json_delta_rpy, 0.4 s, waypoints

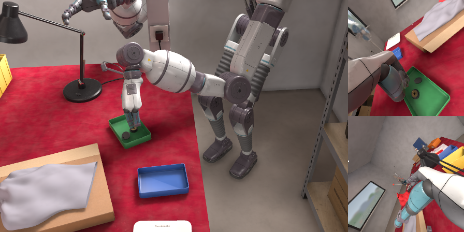R 759 -148 417, 75 66 -10, 66 -75 -1, 119, tips 21 -14 152, 30 130 154, 6 130 154. L 781 57 63, 0 1 -100, -62 -78 -1, 0, tips 30 -54 100, 26 -60 154, 8 -54 93. Camera 1470 921 984, -56 -53 -63, -67 74 -3

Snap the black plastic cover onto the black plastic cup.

{"right": {"position": {"x": 0.1, "y": 0.4, "z": 0.0}, "rotation": {"roll": 0.0, "pitch": 0.0, "yaw": 0.1}, "thumb": {"thumb_x": -0.1, "thumb_y": 0.1, "thumb_z": 0.0}, "index": {"index_x": 0.0, "index_y": -0.1, "index_z": 0.0}, "middle": {"middle_x": -0.1, "middle_y": -0.1, "middle_z": 0.0}}, "left": {"position": {"x": 9.6, "y": -10.4, "z": -12.5}, "rotation": {"roll": 0.0, "pitch": 0.1, "yaw": 0.0}, "thumb": {"thumb_x": 0.0, "thumb_y": -0.2, "thumb_z": -0.4}, "index": {"index_x": 0.0, "index_y": 0.2, "index_z": 0.3}, "middle": {"middle_x": 0.3, "middle_y": 0.2, "middle_z": -0.1}}}
